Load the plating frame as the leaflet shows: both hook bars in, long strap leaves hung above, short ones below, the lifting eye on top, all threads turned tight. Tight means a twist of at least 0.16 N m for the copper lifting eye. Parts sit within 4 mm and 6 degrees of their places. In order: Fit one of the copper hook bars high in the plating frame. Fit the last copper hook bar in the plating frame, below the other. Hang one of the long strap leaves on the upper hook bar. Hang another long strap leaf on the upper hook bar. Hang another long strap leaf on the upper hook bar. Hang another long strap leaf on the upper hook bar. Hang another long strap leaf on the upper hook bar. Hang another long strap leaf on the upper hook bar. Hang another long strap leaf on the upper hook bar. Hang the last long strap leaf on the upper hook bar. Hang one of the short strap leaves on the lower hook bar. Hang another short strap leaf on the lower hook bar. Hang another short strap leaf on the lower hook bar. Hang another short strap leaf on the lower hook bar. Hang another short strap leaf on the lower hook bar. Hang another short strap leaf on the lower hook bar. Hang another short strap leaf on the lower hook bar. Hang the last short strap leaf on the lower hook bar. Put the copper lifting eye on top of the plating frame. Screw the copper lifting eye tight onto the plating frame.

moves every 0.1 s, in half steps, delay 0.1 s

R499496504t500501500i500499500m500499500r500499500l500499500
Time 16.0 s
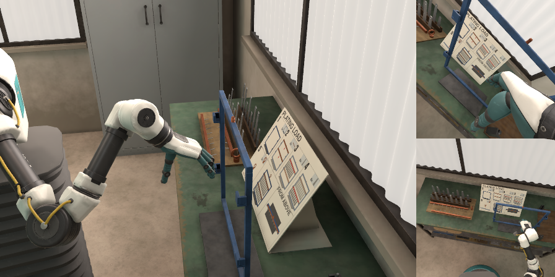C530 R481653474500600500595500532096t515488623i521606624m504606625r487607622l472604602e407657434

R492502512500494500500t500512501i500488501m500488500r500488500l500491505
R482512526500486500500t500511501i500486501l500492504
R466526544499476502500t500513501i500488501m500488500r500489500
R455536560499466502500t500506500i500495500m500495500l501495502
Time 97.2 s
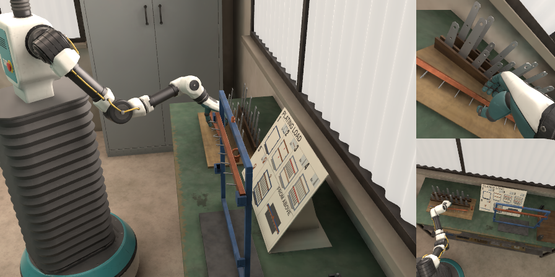C530 R503711656500600499599500515036t515521625i521572625m504573625r487573622l473575609e406674619

R499488498503490490500
R497488495504486487500i500495500m500495500l500496500
R497490495502486486500t501509498i500495499m500498499l500497500
R499492496501490490500t500501500i500499500m500499500
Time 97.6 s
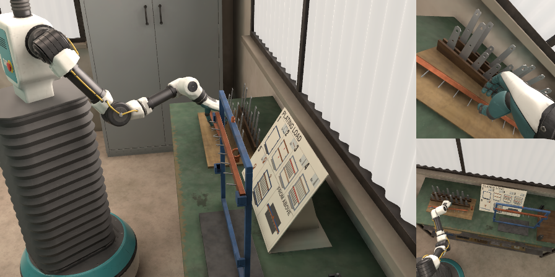C530 R503710656507600502597493522025t515527625i521567625m504567625r487567622l473571609e405675616

Rt500499500
hold
hold
hold
R499496502500506506500t500493500i500506500m500506500r500506500l500506500
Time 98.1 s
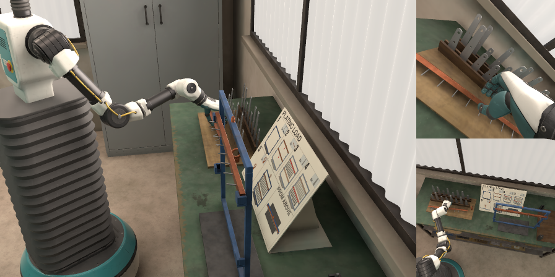C530 R503710655510599502596490525024t515528624i521566625m504567625r487567622l472569609e404676614

R501494504499510510500
R502492507498514514500
R500494506497514511500
R501494504498510508500
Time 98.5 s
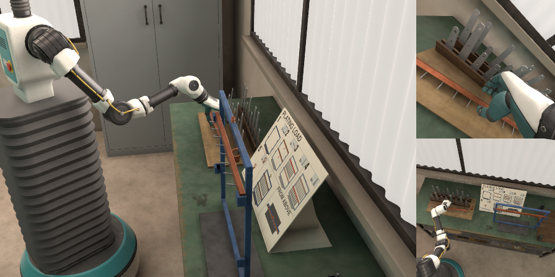C530 R504709656503600501598497518036t515521624i521572625m504573625r487573622l472575609e406674617

R498496501499506504500
R498494501499502502500
hold
R498496501
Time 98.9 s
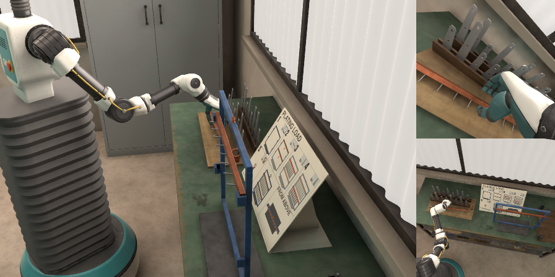C530 R504709657500600500599500514036t515521624i521572625m504573625r487573622l472575609e407673619

hold
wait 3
R496508499
R496522499501500498500
R496532499
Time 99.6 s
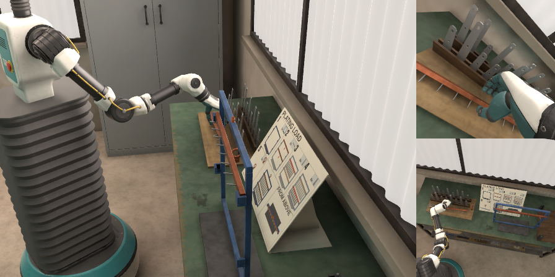C530 R504710657500600500599500515036t515521624i521572625m504573625r487573622l472575609e407673619

R496532499
R496528499
R492524500
R484512499
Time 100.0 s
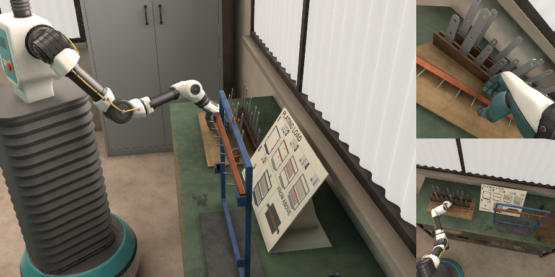C530 R504716656501600500599499515036t515521624i521572625m504573625r487573622l472575609e406674619

R476504497
R474496496
R473498494m500498500
R480498496i500498500m500497500
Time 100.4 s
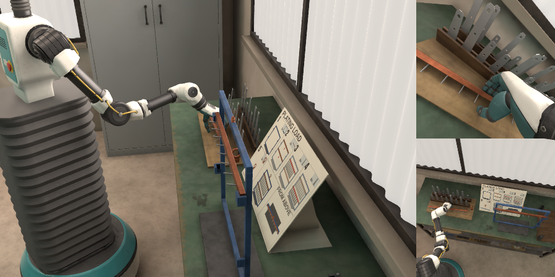C530 R500718656501600500599499515038t515521624i521574626m504575626r487573622l472575609e403676618

R490498499m500496499
R498484501i500496499
R502470501m500495499
R504458499501498498500i500496499
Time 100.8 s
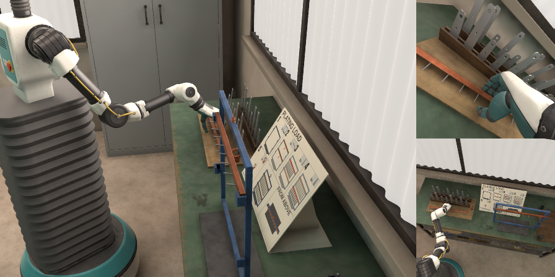C530 R499718656501600500599499515038t515521624i521574626m504574626r487573622l472575609e402677617

R504456499499496496500i500499500m500499500
R504468499500492494500i500501500m500502500
R504480499500488492500
R505490497503488490500
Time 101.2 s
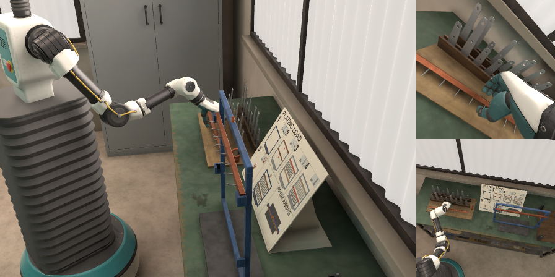C530 R500711656503600500598497517035t515521624i521571625m504571625r487573622l472575609e403676616

R505492497503488490500
R502494499
R502494501501496496500
hold
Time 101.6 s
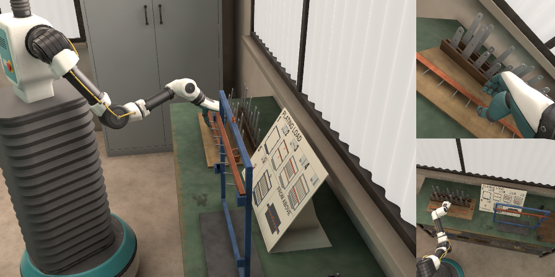C530 R501710655508600502597491524036t515521624i521572625m504572625r487573622l472575609e403677613

R498496499
hold
hold
hold
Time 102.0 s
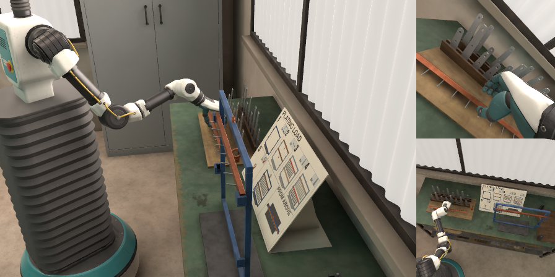C530 R502710655509600502596491525036t515521624i521572625m504572625r487573622l472575609e403677613

R498496501
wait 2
R500510500500502500500
R502522501500504500500
R502532501500504500500
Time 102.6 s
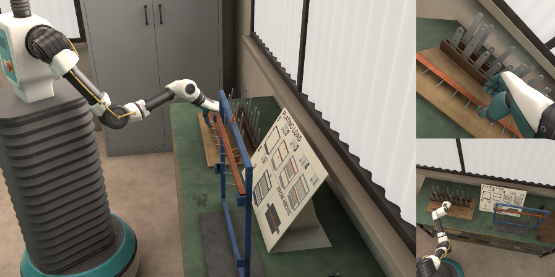C530 R502711655509600502597491524036t515521624i521572625m504572625r487573622l472575609e403677613

R500530500498504499500
R498528499
R498522499
R498512499
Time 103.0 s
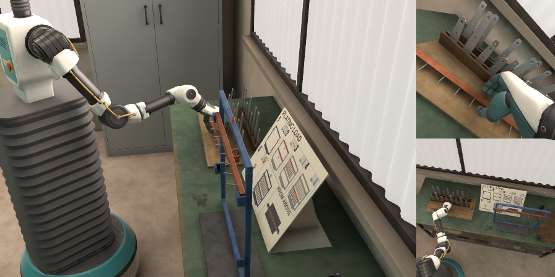C530 R502717655509600501597491522036t515521624i521572625m504572625r487573622l472575609e402677614

hold
Rt500501500
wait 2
Rt500505500i500497500m500496500r500494500l500496500
hold
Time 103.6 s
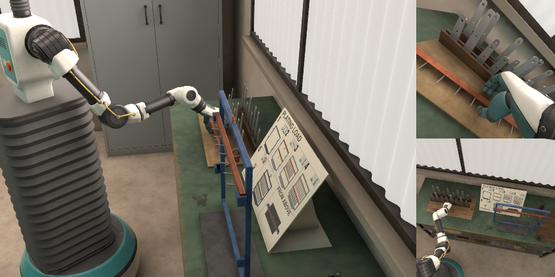C530 R503718655509600501597491522036t515521624i521572625m504572625r487573622l472575609e402677615

Rm500496500r500494500l500496500
Rt500505500i500497501m500496500r500494500l500495500
Rm500496500r500494500l500495500
Rt500505500i500496500m500496500r500494500l500495500
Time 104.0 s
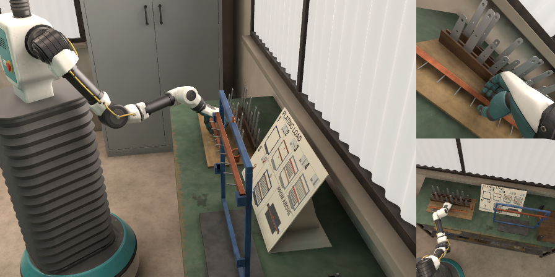C530 R502718655509600501597491522028t515524624i521568625m504567625r487564622l472569610e402677615

Rt500505500i500494500m500496500r500494499l500494500
Rt500506500i500494500m500496500r500494500l500494500
Rt500506500i500495500m500496500r500494500l500494500
Rt500506500i500494500m500495501r500495500l500494500
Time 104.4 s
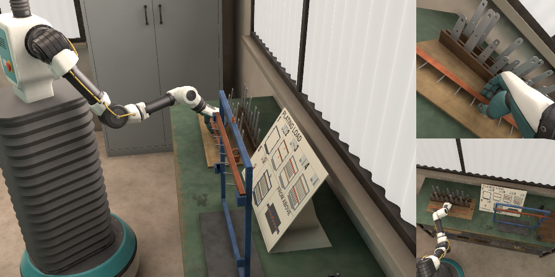C530 R502718655509600501597491522018t515528625i521562626m504562625r487557622l472561610e402677615

Rt500507500i500494500m500495500r500495500l501494500
Rt500502500i500499500m500495500r500499499l501494500
R496504499t501510497i500495498m500498499r500497499l500497500
R496504499500500500500t503526490i499487494m500494497r501495498
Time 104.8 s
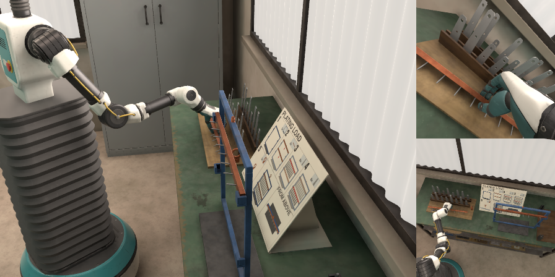C530 R503718655509600501597491522014t515529626i521559626m504557626r487554622l473554610e402677615

Rt505539482i499479491m501491495r501495498
Rt505539480i498476489m501488494r502492496
Rt504536481m501488494r502490495
hold
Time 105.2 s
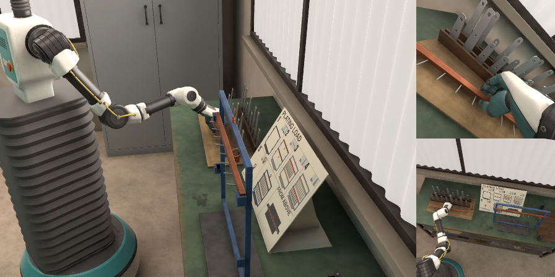C530 R503719655509600502597491522006t516536623i525558626m505557625r488555622l472554610e402677615

Ri495475488m500488494l501498499
Rt504535482l502498499
hold
R494498500
R490490499
R488480498
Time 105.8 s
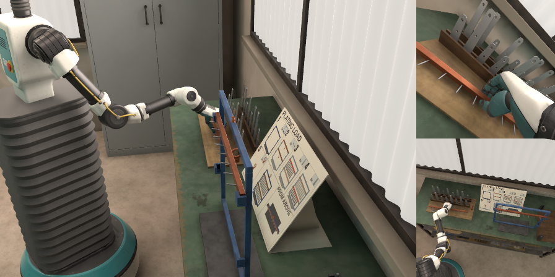C530 R503719655509600502597490523006t516536623i523558626m503557625r488555622l473553609e402677614

R486466498
R489454501
R491452502
R491456502r500494497l499499500
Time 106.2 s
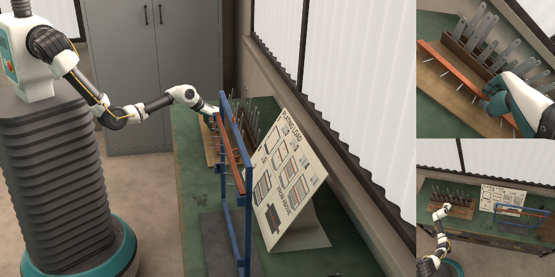C530 R501716655509600502597491522006t517536623i523558626m504555625r488552621l474552609e401678613

R494470500
hold
Rt502536482i497474487m501491495l500501500
R498488499
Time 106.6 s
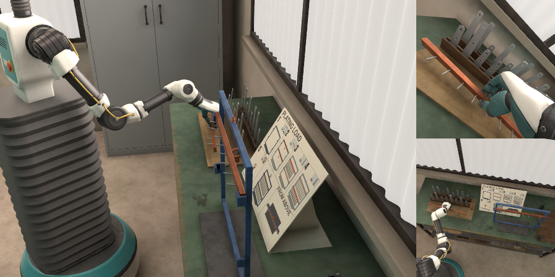C530 R500711655509600501597491522005t517536624i523558626m504555625r487551621l472551609e401678613

hold
hold
hold
R494478500t501535482r501497499l500499500
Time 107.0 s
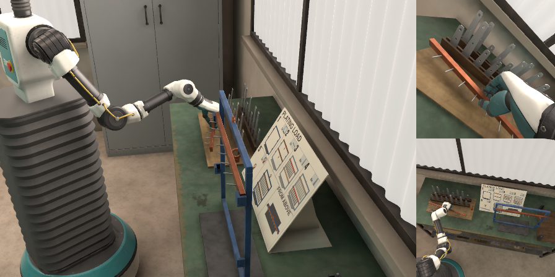C530 R500711655509600501597491522005t517536624i520558626m504555625r487550620l473552609e401678613

R490464499
R485444500
R482430499
R477412499
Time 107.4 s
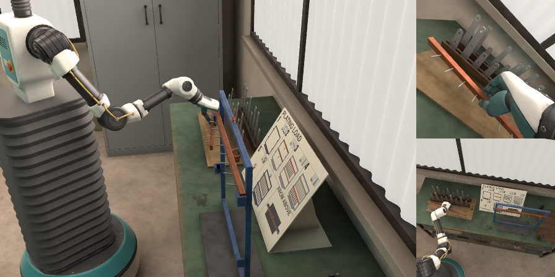C530 R499707655509600501597491522005t517536624i520558626m504555625r488551621l472551609e401678612

R473402498t500535482l500501500
R466398496499498502500
R458400494499496502500
R448408491499494504500
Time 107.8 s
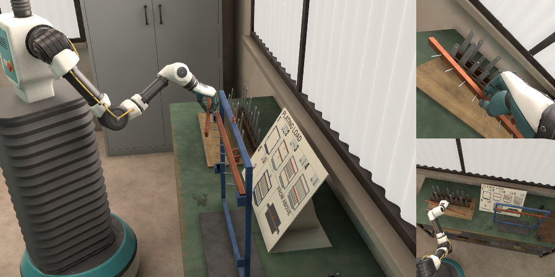C530 R495693654509600502597491522005t517536624i520558626m504555625r488550621l472552609e402677611

R441416489499492504500
R441430489499490504500
R445444490499490504500t499535482i500473486
R457460491499492504500
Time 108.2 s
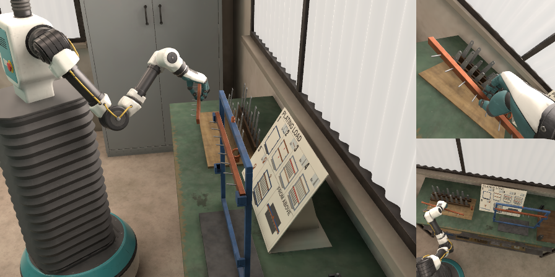C530 R484676652507600502596492527005t517536624i520558626m504555625r488551621l472552609e404677608

R470472495499496504500
R484484499
hold
R496490501
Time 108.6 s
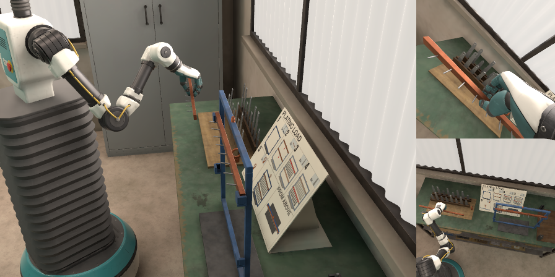C530 R478671651505600501595495530005t516536624i520558626m504555625r488551621l472552609e404676607

hold
hold
hold
Rt499535482i499474487
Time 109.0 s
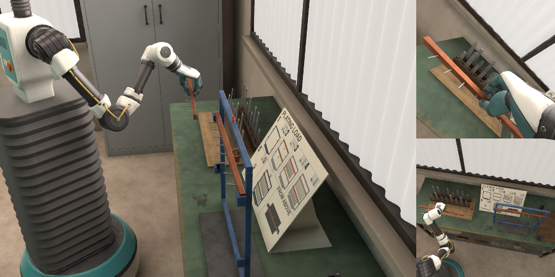C530 R478671651505600501595495530005t516536624i520558626m504555625r488551621l472552609e404676607

B499499500
B497497500
B495494500
B493491500
